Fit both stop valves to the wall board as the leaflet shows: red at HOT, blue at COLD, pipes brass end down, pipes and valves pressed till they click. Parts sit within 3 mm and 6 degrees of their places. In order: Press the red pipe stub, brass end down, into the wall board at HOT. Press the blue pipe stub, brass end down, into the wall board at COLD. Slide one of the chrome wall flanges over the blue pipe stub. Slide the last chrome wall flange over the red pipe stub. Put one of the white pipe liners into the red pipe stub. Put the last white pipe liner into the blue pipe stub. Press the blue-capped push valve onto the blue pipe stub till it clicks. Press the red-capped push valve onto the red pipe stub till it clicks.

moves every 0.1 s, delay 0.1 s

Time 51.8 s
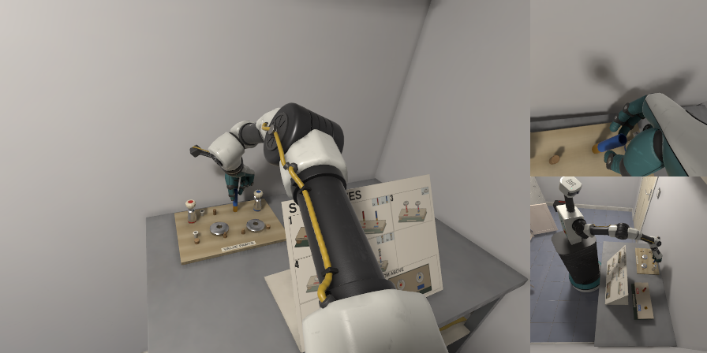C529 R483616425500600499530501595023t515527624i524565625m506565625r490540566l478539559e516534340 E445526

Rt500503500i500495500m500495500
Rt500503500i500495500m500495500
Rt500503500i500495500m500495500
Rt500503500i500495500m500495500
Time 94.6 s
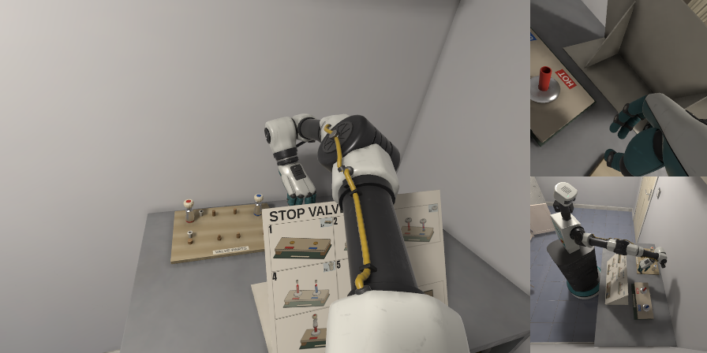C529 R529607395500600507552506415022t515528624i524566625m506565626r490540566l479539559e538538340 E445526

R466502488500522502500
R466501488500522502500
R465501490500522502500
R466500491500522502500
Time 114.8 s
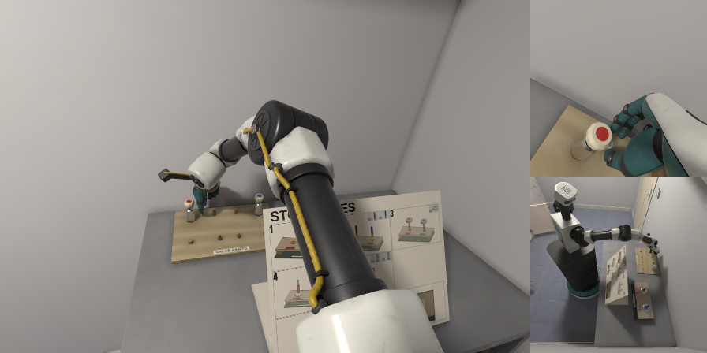C529 R457623416494600505482493598022t515528625i524565626m507565626r490540566l479539559e510533338 E445526

hold
hold
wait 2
R500498499
hold
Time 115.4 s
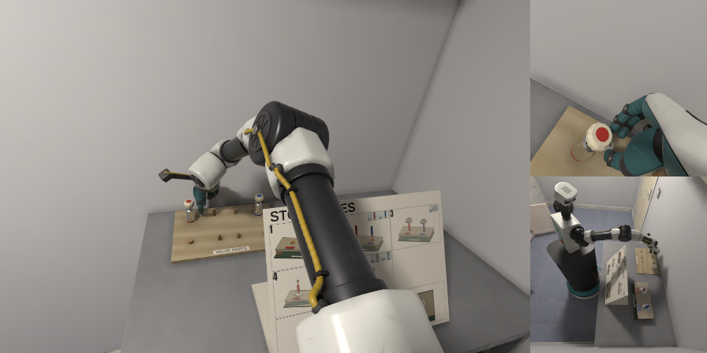C529 R457623416493600505482493598022t515528625i524565626m507565626r490540566l479539559e510534339 E445526

hold
hold
R501505498
R501512498
R501515498
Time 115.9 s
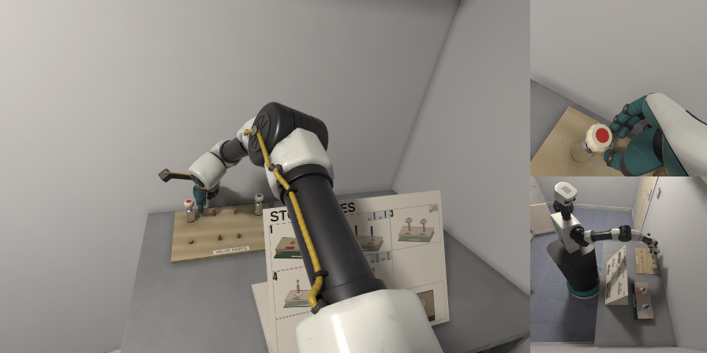C529 R457624416493600505482493598022t515528625i524565626m507565626r490540566l479539559e510534339 E445526

R500510498
R500504498
hold
hold
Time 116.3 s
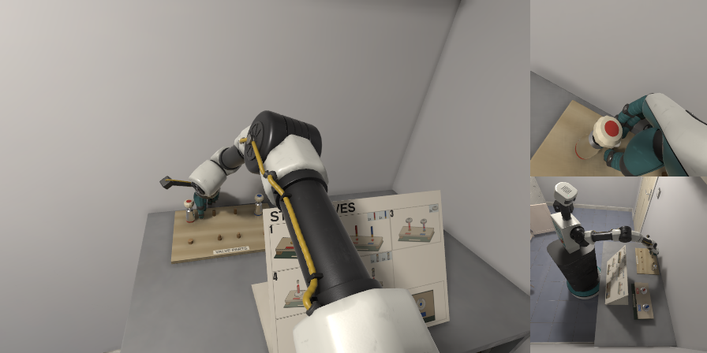C529 R457629416493600505482493598022t515528625i524565626m507565626r490540566l479539559e508537339 E445526

hold
Rt500507500i500494500m500494500
hold
Rt500507500i500494500m500494500
Rt500506499i500494499m500494499
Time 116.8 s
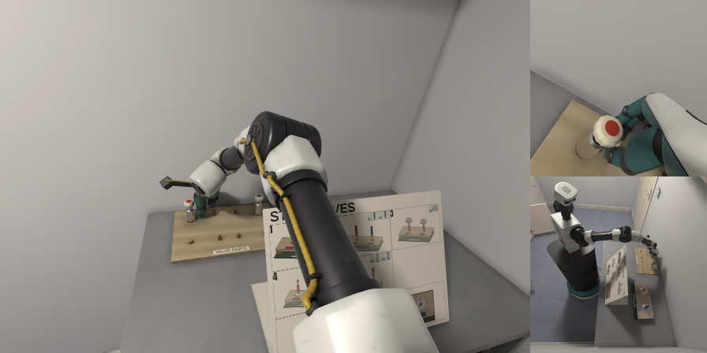C529 R457629416493600505482493598013t515533625i524561626m507561626r490540566l479539559e508537339 E445526

Rt500506500i500494500m500494500
Rt499501500i500494500m500494500
Rt500503499i499500499m500499499
Rr500500499l500500499
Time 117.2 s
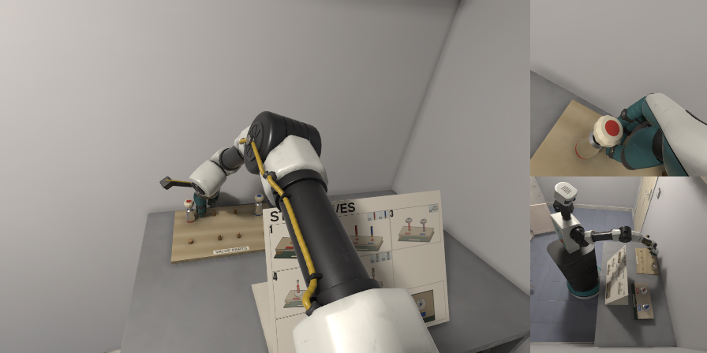C529 R457629416493600505482493598005t515536626i525555626m507555627r490540566l479539559e508537339 E445526

hold
hold
hold
R500489497
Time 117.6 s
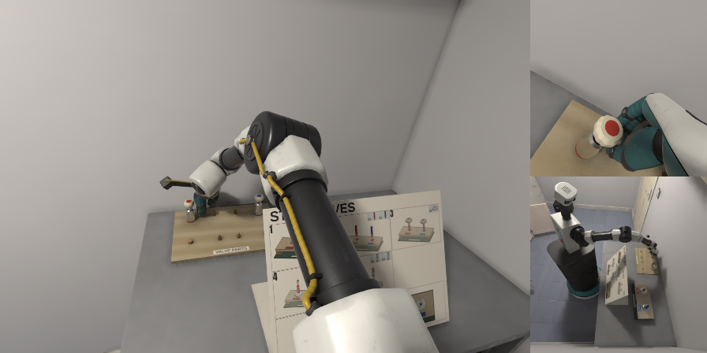C529 R457629416493600505482493598005t515537625i524557625m507557625r490540565l478539558e508537339 E445526

R503480498500501500500
R514471498499505499500
R529468498498510498500
R544468497497515498500
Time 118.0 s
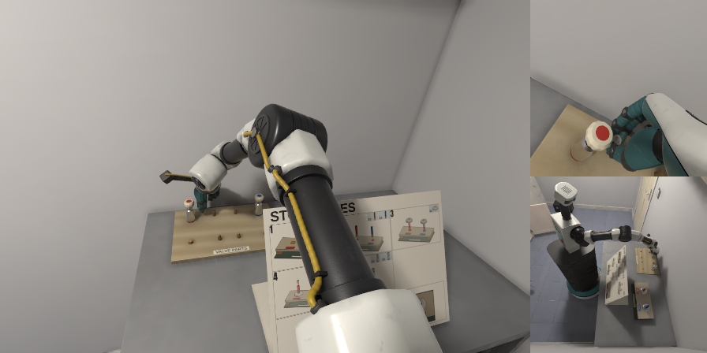C529 R459623416493600505484494599005t515537625i524557625m507557625r490540565l478539558e511534339 E445526

R554472497497518498500
R558474497497520497500
R559475496498521497500
R559475494498521498500
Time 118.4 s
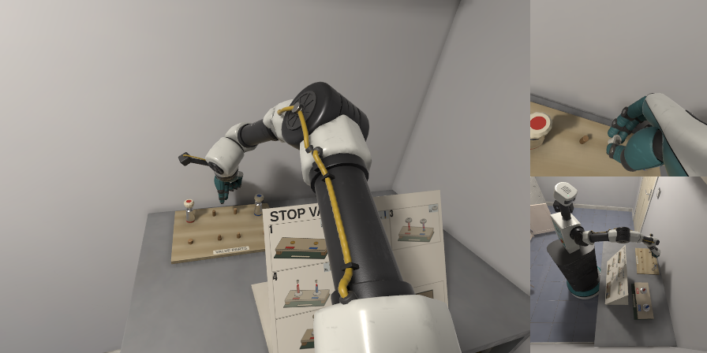C529 R477613416496600503506498600005t515537625i524557625m507557625r490540565l478539558e525526337 E445526

R559476493498521498500
R556478492498520498500
R550480492498518498500
R538485493499514498500
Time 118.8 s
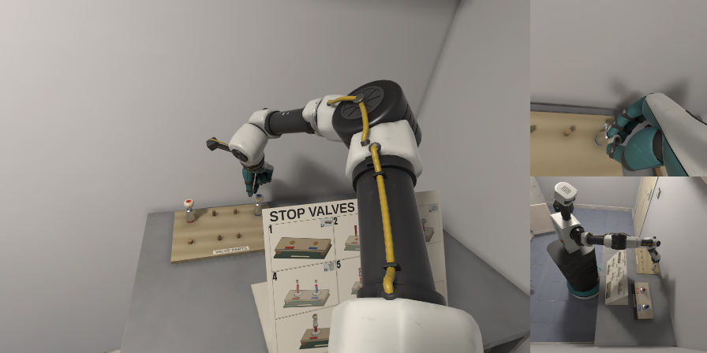C529 R499604414498600501532499595005t515537625i524557625m507557625r490540565l478539558e542525335 E445526

R526489495499510499500
R513494496
hold
hold
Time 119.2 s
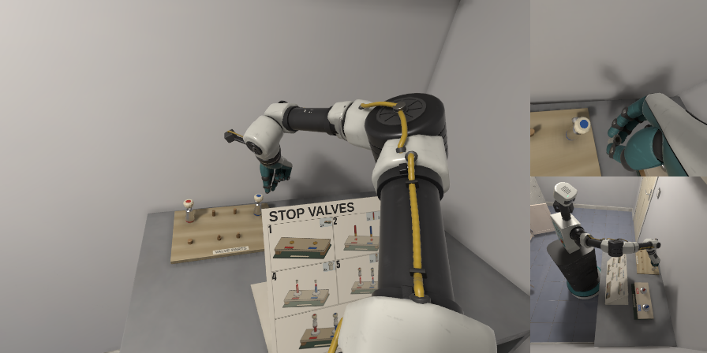C529 R510600413499600500545500589005t515537625i524557625m507557625r490540565l478539558e551528333 E445526

R501498498500500499500
hold
hold
B498498496
